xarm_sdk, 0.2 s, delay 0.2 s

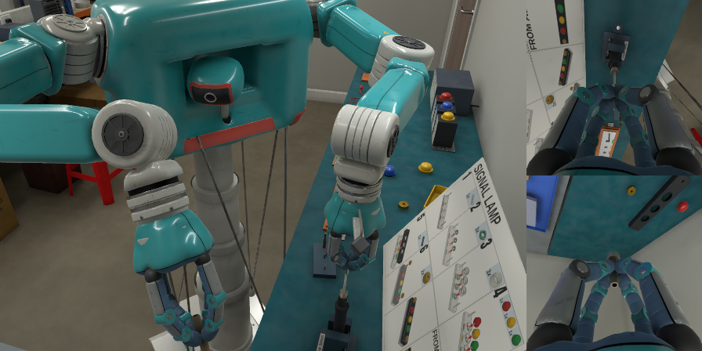R 584 -272 1109, 55 1 -83, 72 50 48, 5, tips 0 -9 123, 8 0 124, 0 10 123, -10 0 123. L 522 -9 1026, 0 0 -100, 13 -99 0, 2, tips 0 8 122, 7 0 123, 0 -8 123, -8 0 123. Base. Camera 871 -360 1489, -73 42 -54, 51 86 -1
right.set_servo_cartesian([583.7, -271.9, 1108.5, 150.0, 15.8, 116.2])
right.set_gripper_position(36)
right.move_thumb(0.0, -9.0, 122.6)
right.move_index(8.4, 0.0, 123.8)
right.move_middle(0.0, 9.8, 122.6)
right.move_ring(-9.6, 0.0, 123.2)
left.set_servo_cartesian([521.5, -8.6, 1026.0, 180.0, -0.3, 7.5])
left.set_gripper_position(17)
left.move_thumb(0.0, 8.1, 122.2)
left.move_index(7.4, 0.0, 123.1)
left.move_middle(0.0, -7.7, 122.5)
left.move_ring(-7.8, 0.0, 122.9)
base.move(0.0, 0.0, 0.0)

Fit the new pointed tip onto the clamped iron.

right.set_gripper_position(0)
right.move_thumb(0.0, -5.0, 120.6)
right.move_index(-1.7, -3.0, 118.8)
right.move_middle(0.0, 4.6, 120.2)
right.move_ring(-0.6, -2.0, 118.8)
left.set_servo_cartesian([521.5, -8.5, 1018.8, 180.0, -0.3, 7.5])
left.set_gripper_position(0)
left.move_thumb(0.0, 3.5, 119.6)
left.move_index(-1.6, 2.0, 118.1)
left.move_middle(0.0, -1.6, 119.5)
left.move_ring(1.2, 2.0, 117.9)
base.move(-0.1, 0.0, 0.0)
